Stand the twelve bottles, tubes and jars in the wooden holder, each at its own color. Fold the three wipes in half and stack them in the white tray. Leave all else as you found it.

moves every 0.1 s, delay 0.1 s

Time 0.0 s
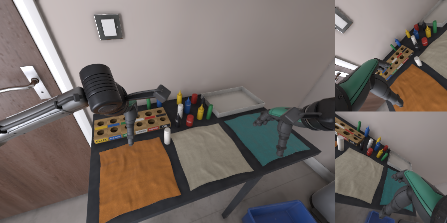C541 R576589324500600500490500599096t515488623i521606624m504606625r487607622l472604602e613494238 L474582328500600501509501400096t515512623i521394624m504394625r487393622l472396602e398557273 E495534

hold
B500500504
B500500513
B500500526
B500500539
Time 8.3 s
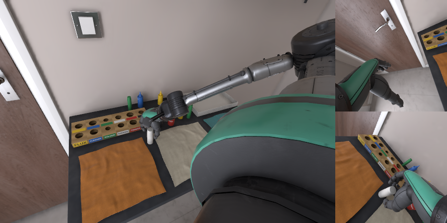C539 R490614352500600500429500570046t515517624i524577625m506577625r490540567l479539560e577518325 L409582281499600501576501435096t515512623i521394624m504394625r487393622l472396602e394558189 E450535

Rt500505500i500496500m500496500
hold
Ri500496500m500496500
Rt500503500i500496500m500496500
Rt500503500i500496500m500496500
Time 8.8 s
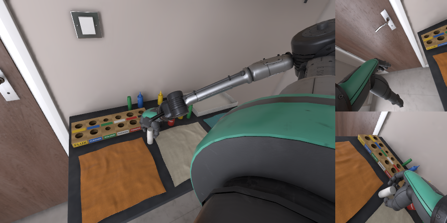C539 R490614352500600500429500570036t515521624i524572625m506572625r490540567l479539560e577518325 L409582281499600501576501435096t515512623i521394624m504394625r487393622l472396602e394558189 E450535

Ri500496500m500496500
Rt500503500i500496500m500496500
Rt500503500i500496500m500496500
Rt500503500i500496500m500496500
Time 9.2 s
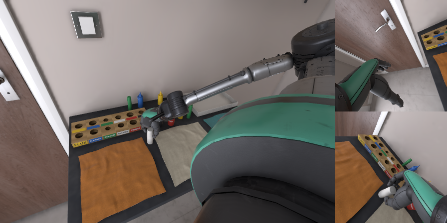C539 R490614352500600500429500570027t515525624i524567625m506567625r490540567l479539560e577518325 L409582281499600501576501435096t515512623i521394624m504394625r487393622l472396602e394558189 E450535

Rt500503500i500496500m500496500
Rt500503500i500496500m500496500
Rt500504500i500496500m500496500
Rt499499500i500495500m500501500
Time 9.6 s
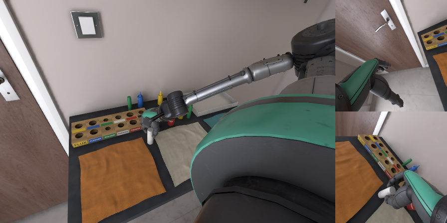C539 R490614352500600500429500570021t516527624i524563625m506563625r490540567l479539560e577518325 L409582281499600501576501435096t515512623i521394624m504394625r487393622l472396602e394558189 E450535

Rt500503499i500499499m500499499r500500499l500500499
Rt500508498i499498499m500497499r500500497l500500498
Rt501510498l500500497
Rt501507499r500500497
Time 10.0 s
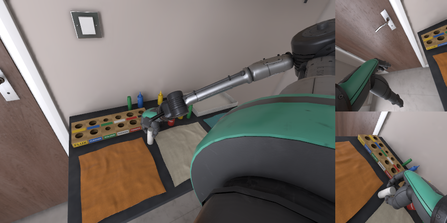C540 R490614352500600500429500570020t515528624i524563625m507563625r490540564l479539558e577518325 L409582281499600501576501435096t515512623i521394624m504394625r487393622l472396602e394558189 E450535

Rr500500497l501500497
Ri499497499r500500497
Rt501507498m500496498r500500497l501501498
Ri500496499r500500497l500500498
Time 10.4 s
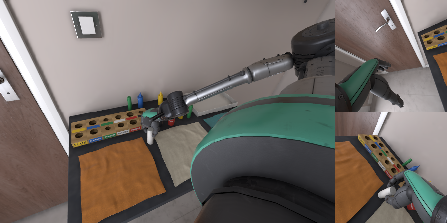C539 R490614352500600500429500570020t515528624i523563625m507563625r490540561l479539555e577518325 L409582281499600501576501435096t515512623i521394624m504394625r487393622l472396602e394558189 E450535

R500497500l500500498
R500493500r500501497l500500498
R499485500t500508498l500501498
R499476500
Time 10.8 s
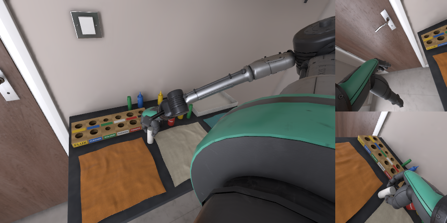C540 R490611352500600500429500570020t516528624i524563625m507563625r491541558l479540552e577515324 L409582281499600501576501435096t515512623i521394624m504394625r487393622l472396602e394558189 E450535

R493472504m499496499r499501499l500501499e494476494
R483473511r499501499l500501499
R474481518500500500500t501510498i499495499m499495499
R468491522m500495498r500501499e490528519
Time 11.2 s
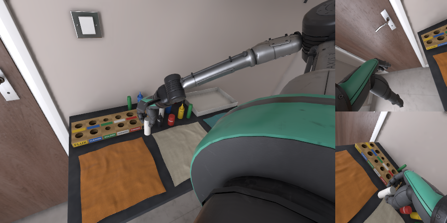C539 R484601357500600500429500570020t515528624i524563625m506563625r490542557l478541551e574511324 L409582281499600501576501436096t515512623i521394624m504394625r487393622l472396602e394558189 E450535

R468499523e487534521
R472501523501500500500t501511497i499494498m500494497r500501499e476514518
R473500521m500494498e466491514
R468498521502500501500e458481512
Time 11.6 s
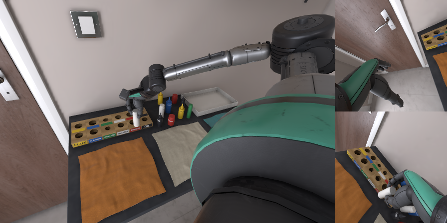C540 R471600366501600501429500570019t515528624i524562625m506562625r490543556l478541551e564516332 L409582281499600500576501435096t515512623i521394624m504394625r487393622l472396602e394558189 E450535

R465499523m500495498
R463500525
R463500526
R468503523501500501500
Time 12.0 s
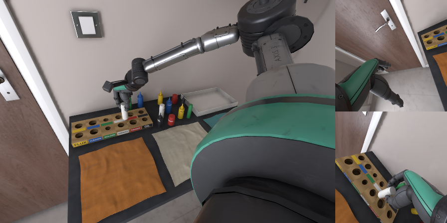C540 R457601376501600501429500570019t515528624i524562625m506562625r490543556l478541551e544510336 L409582281499600501576501436096t515512623i521394624m504394625r487393622l472396602e394558189 E450535

R474508518
R485511511
R494510505
R500506502
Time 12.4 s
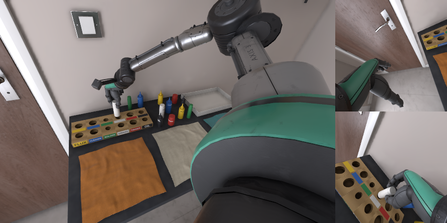C540 R449605381500600501429499570019t515528624i524562625m506562625r490543556l478541551e534512337 L409582281499600501576501435096t515512623i521394624m504394625r487393622l472396602e394558189 E450535

R501503500501500500500
hold
hold
hold
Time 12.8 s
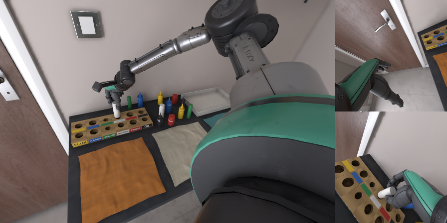C540 R449606381500600502429498570019t515528624i524562625m506562625r490543556l478541551e534513337 L409582281499600501576501435096t515512623i521394624m504394625r487393622l472396602e394558189 E450535

R501500501
R503501502501500500500
R503502502
R502503501
R500504500
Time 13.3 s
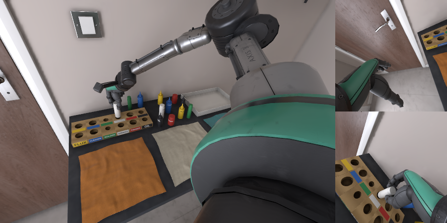C540 R450606382500600503429498570019t515528624i524562625m506562625r490543556l478541551e534513337 L409582281499600501576501435096t515512623i521394624m504394625r487393622l472396602e394558189 E450535

R500504500
R500504500
R500504500
R500505499
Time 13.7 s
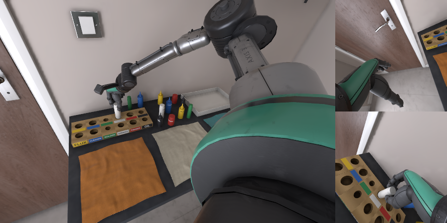C540 R450608382500600503429498570019t515528624i524562625m506562625r490543556l478541551e533514337 L409582281499600501576501435096t515512623i521394624m504394625r487393622l472396602e394558189 E450535

R500505499
R500505500
R500505500
R500505500
